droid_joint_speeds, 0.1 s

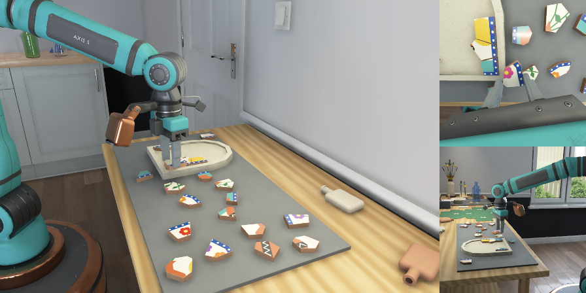R joints 59 -3 115 0 69 132, 337 -463 854, -1 0 -100, -20 -98 0, 43. Camera -158 -1074 1204, 69 62 -38, 67 -75 0

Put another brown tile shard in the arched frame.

[-0.36, 0.26, -0.25, -0.02, 0.01, 0.27, 0.65]
